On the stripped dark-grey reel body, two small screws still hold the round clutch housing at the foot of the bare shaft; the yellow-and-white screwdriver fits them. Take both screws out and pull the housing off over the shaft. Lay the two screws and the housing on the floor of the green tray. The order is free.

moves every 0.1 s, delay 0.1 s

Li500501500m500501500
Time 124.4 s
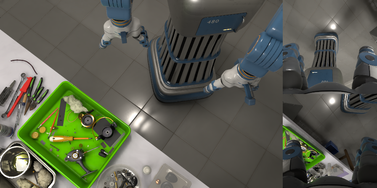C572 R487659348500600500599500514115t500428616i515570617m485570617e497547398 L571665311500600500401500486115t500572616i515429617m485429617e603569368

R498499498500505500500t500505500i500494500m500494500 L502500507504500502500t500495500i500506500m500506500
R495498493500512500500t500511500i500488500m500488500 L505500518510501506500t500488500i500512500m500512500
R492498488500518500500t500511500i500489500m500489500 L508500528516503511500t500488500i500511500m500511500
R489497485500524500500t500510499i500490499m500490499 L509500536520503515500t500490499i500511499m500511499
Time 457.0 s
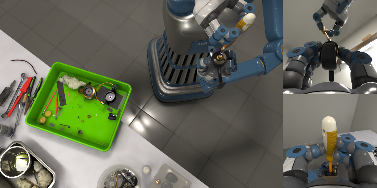C572 R555608324564517425423507436012t500482607i515517609m485516609e482597431 L556646323482402491402517503023t500523615i515478617m485478617e637693358

R500499501
hold
hold
hold
R500500501
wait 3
R500499500
hold
hold
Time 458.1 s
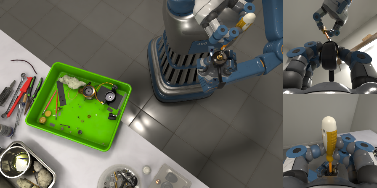C572 R555608324564517425423507436012t500482607i515517609m485516609e482597432 L556646323482402491402517503023t500523615i515478617m485478617e637693358

hold
R501500500
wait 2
R499499501
hold
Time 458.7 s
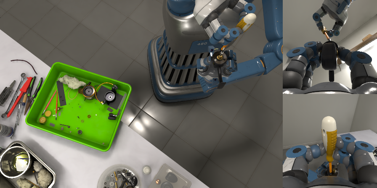C572 R555608324564517425423507436012t500482607i515517609m485516609e482597431 L556646323482402491402517503023t500523615i515478617m485478617e637693358

hold
R501500500
hold
hold
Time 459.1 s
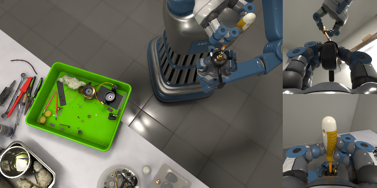C572 R555608324564517425423507436012t500482607i515517609m485516609e482597431 L556646323482402491402517503023t500523615i515478617m485478617e637693358

hold
R500499501
Lt500484491i491513494m508513494
hold
R500499500
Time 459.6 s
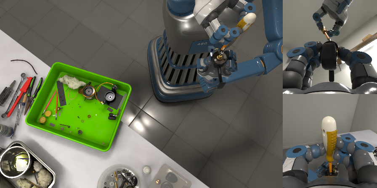C572 R555608324564517425423507436012t500482607i515517609m485516609e482597432 L556646323482402491402517503023t500523615i515478617m485477617e637693358

hold
hold
R500500501
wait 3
R500500500
hold
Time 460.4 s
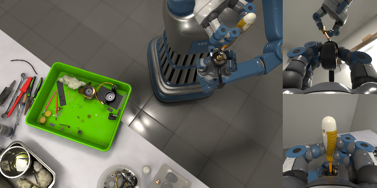C572 R555608324564517425423507436012t500482607i515517609m485516609e482597432 L556646323482402491402517503023t500523615i515478617m485477617e637693358

R501500500
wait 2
R500500500
R499500500
hold
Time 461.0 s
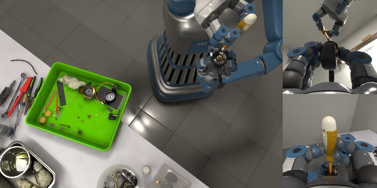C572 R556608323564517425423507436012t500482607i516517609m485516609e482596431 L556646323482402491402517503023t500523615i515478617m485477617e637693358

hold
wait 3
R499499501
hold
hold
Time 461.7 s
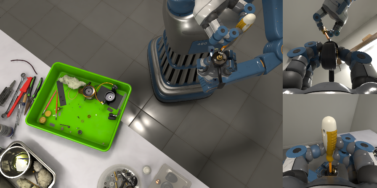C572 R555608324564517425423507436012t500482607i515517609m485516609e482597431 L556646323482402491402517503023t500523615i515478617m485477617e637693358

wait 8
R501499500
hold
Li492514492m507513494
hold
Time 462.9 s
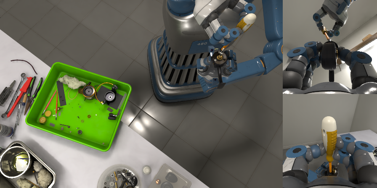C572 R555608323564517425423507436012t500482607i515517609m485516609e482596431 L556646323482402491402517503023t500523615i515478617m485477617e637693358

hold
R500500501
hold
hold
R500500500
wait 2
R499500501
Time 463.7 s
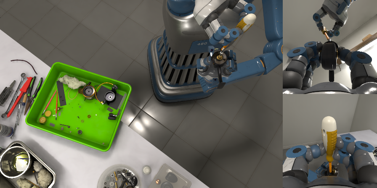C572 R555608323564517425423507436012t500482607i515517609m485516609e482597431 L556646323482402491402517503023t500523615i515478617m485478617e637693358

hold
hold
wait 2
R499500501
hold
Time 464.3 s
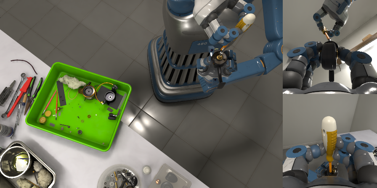C572 R555608324564517425423507436012t500482607i515517609m485516609e482597431 L556646323482402491402517503023t500523615i515478617m485478617e637693358

R500500501
R501500500
hold
hold
